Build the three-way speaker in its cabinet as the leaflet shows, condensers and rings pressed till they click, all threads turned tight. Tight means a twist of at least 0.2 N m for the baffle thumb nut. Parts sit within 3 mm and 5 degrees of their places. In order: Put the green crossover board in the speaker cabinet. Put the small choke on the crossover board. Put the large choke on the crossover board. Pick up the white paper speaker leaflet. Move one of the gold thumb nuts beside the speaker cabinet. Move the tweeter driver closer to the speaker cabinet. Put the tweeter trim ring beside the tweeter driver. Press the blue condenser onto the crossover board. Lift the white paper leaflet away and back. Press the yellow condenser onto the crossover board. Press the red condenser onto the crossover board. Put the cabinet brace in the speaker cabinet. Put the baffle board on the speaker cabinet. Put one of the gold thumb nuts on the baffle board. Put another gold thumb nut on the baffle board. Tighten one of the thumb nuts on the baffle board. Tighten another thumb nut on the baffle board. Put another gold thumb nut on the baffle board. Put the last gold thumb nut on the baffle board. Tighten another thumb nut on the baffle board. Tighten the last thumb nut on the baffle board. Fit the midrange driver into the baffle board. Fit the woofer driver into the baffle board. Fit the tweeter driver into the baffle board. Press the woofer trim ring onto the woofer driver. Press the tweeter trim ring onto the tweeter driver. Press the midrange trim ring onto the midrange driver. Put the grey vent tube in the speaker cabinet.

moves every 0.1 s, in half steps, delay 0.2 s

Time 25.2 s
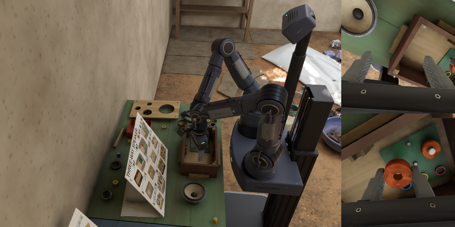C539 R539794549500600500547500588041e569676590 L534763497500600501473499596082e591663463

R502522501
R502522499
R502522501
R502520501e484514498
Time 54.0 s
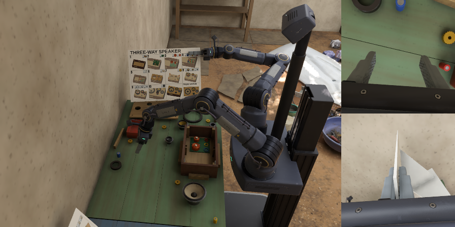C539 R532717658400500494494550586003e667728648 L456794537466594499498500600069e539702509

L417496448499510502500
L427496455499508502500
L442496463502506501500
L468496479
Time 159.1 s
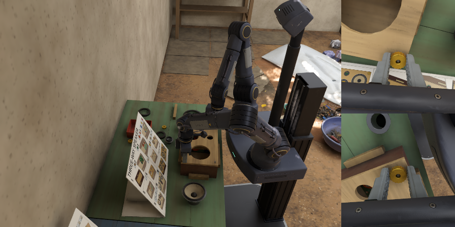C539 R566785570499600500592501460032e591662608 L521784508500600500503500400026e570684463

R502500501500498500500
R502500501500468500500 L502498499500470500500
R502498501500426500500 L502498499500426500500
R501498502500400500500 L504498501500400500500
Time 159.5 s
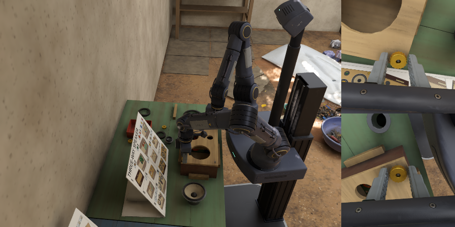C539 R566785570499600500593501463032e590662609 L521784508500600500506500400031e570683464

R502500501500396500500 L501498502500396500500
R502500501502396501500 L502498501500396500500
R502498501502396501500 L502498501500398500500
R502498501500394500500 L502500501500396500500
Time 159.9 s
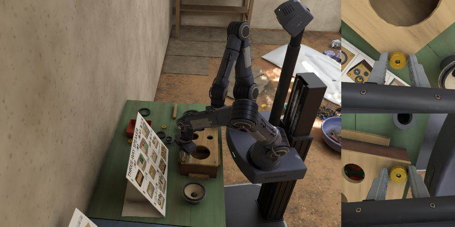C539 R566785570500600500594501534032e589663611 L521784508500600500571500430031e571680469

R502500501500394500500 L502500501500394500500
R502500501500396500500 L502498501499396502500
R502498501500394500500e486506513 L502498499500394500500
R502498501502396501500 L502498501500396500500
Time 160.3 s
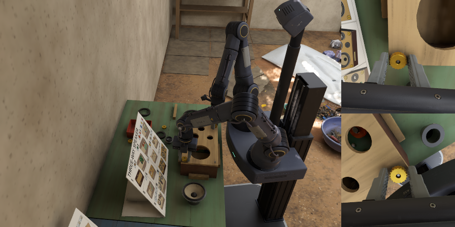C539 R566785570500600500541500591032e588663613 L521784508500600500600500501031e573677475

R502500501502396501500 L500498500500396500500
R502500501500394500500 L502498501500394500500
R502498501500394500500 L502498499500394500500
R502498501500392500500 L502500501500394500500
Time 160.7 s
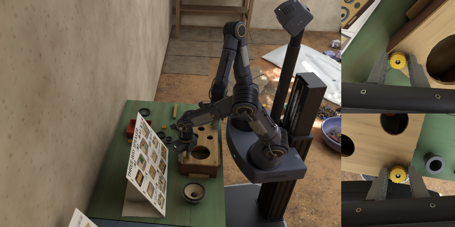C539 R566785571500600500464500593032e585664615 L521784508500600500570500572031e574674481

R502500499500394500500 L502500501500396500500
R502500499502396501500 L502498501500396500500
R502498501501398502500 L502498499500398500500
R502498501499394502500 L502498499500394500500
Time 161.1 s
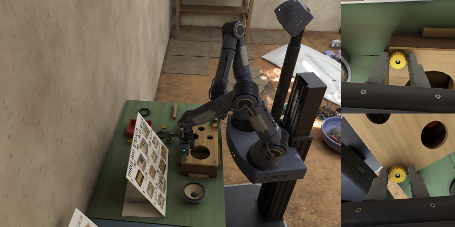C539 R566785570500600500408500540032e583665617 L521784508500600500498500600031e575672488

R502500501500394500500 L502500501500394500500
R502500501502392501500 L502500501500394500500
R500498500502396501500 L502498501500398500500
R502498499500396500500 L502498501500396500500
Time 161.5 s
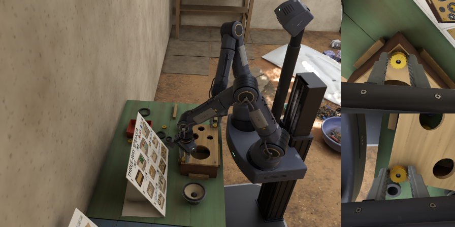C539 R566785571500600500408500462032e582666619 L521784508500600500427500568031e576671496

R502500501500394500500 L502500499500394500500
R502500501500396500500 L502498499499396502500
R502498499500394500500 L502498501498394501500
R502498499500394500500 L502498501500396500500
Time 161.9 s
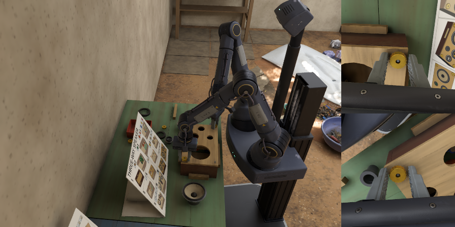C539 R566785571500600500462500408032e580668621 L521784508500600500400500496031e577671504

R502500501501396502500 L502500501500400500500
R502500501499426502500 L502500499500426500500
R502498501500468500500 L502498499500468500500
R501498498 L502498499
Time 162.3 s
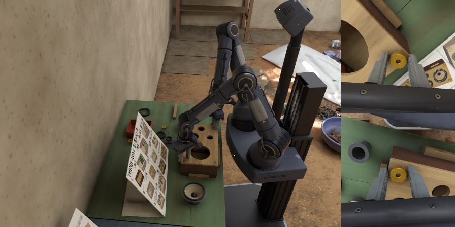C539 R566785571499600500537500407032e578669624 L521784508500600500430500428031e578672513

hold
hold
hold
R502500499500500500468 L502498499500500500468
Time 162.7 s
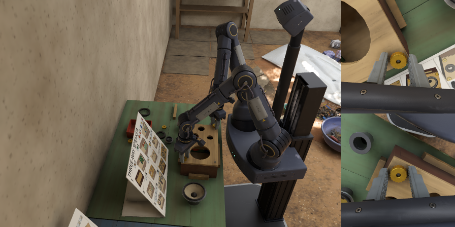C539 R566785571500600500543500410032e578670624 L521784508500600500435500424031e578672514

hold
hold
R502498501
hold
L502500501
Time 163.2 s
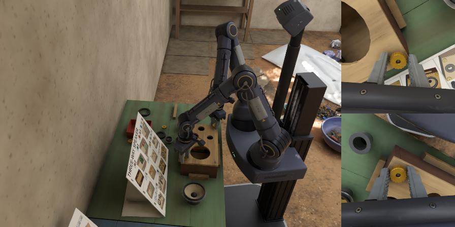C539 R566785570500600500544500410024e578670624 L521784508500600500435500424028e578672513

R502498501500514500500 L502500501500514500500
R502498501500556500500 L502500501500554500500
R502498501500592500500 L502500501500592500500
R502498501500608500500 L502500501500606500500
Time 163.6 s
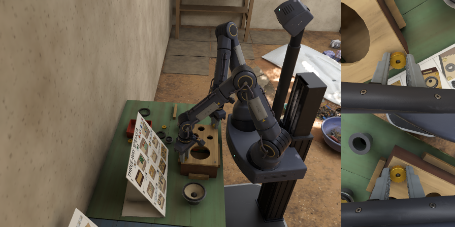C539 R566785570500600500535500406024e578669623 L521784508500600500428500430024e578672511

R502498501500610500500 L502500501502608501500
R502498499500610500500 L502500501502608501500
R502498499498608499500 L502500501500608500500
R502498499498610499500 L502500501500610500500
